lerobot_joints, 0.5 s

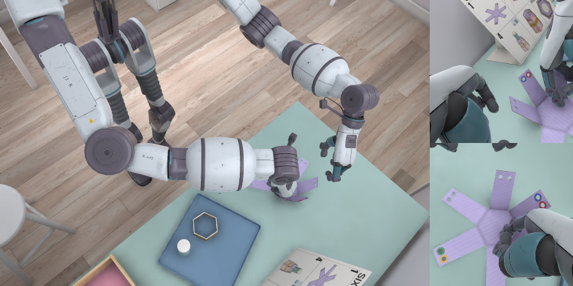R joints 66 13 -68 68 60 -83 36, 687 69 857, -57 -3 -82, 79 24 -56, 0, tips 44 96 117, 39 135 150, 7 50 80. L joints 46 24 -18 73 54 -76 -26, 790 233 905, -10 -11 -99, -79 62 1, 30, tips 24 -23 134, 25 -93 135, 9 -54 93. Torso joints 562. Base. Camera 853 -400 1932, -31 35 -88, 68 73 6
{"right_j1.pos": 65.6, "right_j2.pos": 12.9, "right_j3.pos": -68.3, "right_j4.pos": 67.7, "right_j5.pos": 59.6, "right_j6.pos": -83.0, "right_j7.pos": 36.2, "right_grip.pos": 0, "right_thumb_x.pos": 44.2, "right_thumb_y.pos": 95.6, "right_thumb_z.pos": 117.1, "right_index_x.pos": 39.4, "right_index_y.pos": 134.5, "right_index_z.pos": 150.4, "right_middle_x.pos": 7.4, "right_middle_y.pos": 50.2, "right_middle_z.pos": 80.1, "left_j1.pos": 45.5, "left_j2.pos": 23.9, "left_j3.pos": -17.8, "left_j4.pos": 73.4, "left_j5.pos": 54.5, "left_j6.pos": -75.8, "left_j7.pos": -26.2, "left_grip.pos": 25, "left_thumb_x.pos": 24.0, "left_thumb_y.pos": -23.2, "left_thumb_z.pos": 134.3, "left_index_x.pos": 24.6, "left_index_y.pos": -92.8, "left_index_z.pos": 135.3, "left_middle_x.pos": 8.6, "left_middle_y.pos": -54.1, "left_middle_z.pos": 92.7, "t1.pos": 561.9, "forward.pos": 0.0, "left.pos": 0.0, "turn_left.pos": 0.0}

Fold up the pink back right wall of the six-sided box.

{"right_j1.pos": 65.9, "right_j2.pos": 12.3, "right_j3.pos": -68.5, "right_j4.pos": 66.1, "right_j5.pos": 60.0, "right_j6.pos": -83.8, "right_j7.pos": 35.7, "right_grip.pos": 0, "right_thumb_x.pos": 44.6, "right_thumb_y.pos": 96.6, "right_thumb_z.pos": 117.0, "right_index_x.pos": 40.4, "right_index_y.pos": 141.4, "right_index_z.pos": 147.5, "right_middle_x.pos": 7.4, "right_middle_y.pos": 50.2, "right_middle_z.pos": 80.0, "left_j1.pos": 34.3, "left_j2.pos": 26.1, "left_j3.pos": -17.2, "left_j4.pos": 87.0, "left_j5.pos": 34.1, "left_j6.pos": -66.3, "left_j7.pos": -7.6, "left_grip.pos": 25, "left_thumb_x.pos": 23.7, "left_thumb_y.pos": -24.0, "left_thumb_z.pos": 133.5, "left_index_x.pos": 24.4, "left_index_y.pos": -92.2, "left_index_z.pos": 134.8, "left_middle_x.pos": 8.6, "left_middle_y.pos": -54.2, "left_middle_z.pos": 92.8, "t1.pos": 561.3, "forward.pos": 0.1, "left.pos": -0.1, "turn_left.pos": 0.0}
